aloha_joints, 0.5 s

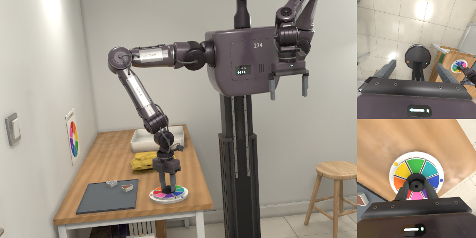R joints -19 96 -47 120 -26 -23 153, 183 -392 39, 0 0 -100, 74 67 0, 42. L joints 159 11 -136 123 -31 44 -163, 372 55 402, 0 0 -100, 0 -100 0, 110. Torso joints 833. Base. Camera 1740 -552 678, -96 14 -22, 16 98 -8
[2.782, 0.193, -2.374, 2.152, -0.548, 0.772, -2.839, 1.00, -0.340, 1.668, -0.812, 2.101, -0.452, -0.397, 2.663, 0.38, 0.833, 0.000, 0.000, 0.000]

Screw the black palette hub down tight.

[2.781, 0.193, -2.375, 2.153, -0.547, 0.770, -2.838, 1.00, -0.462, 1.688, -0.705, 2.104, -0.430, -0.388, 1.569, 0.38, 0.833, 0.000, 0.000, 0.000]
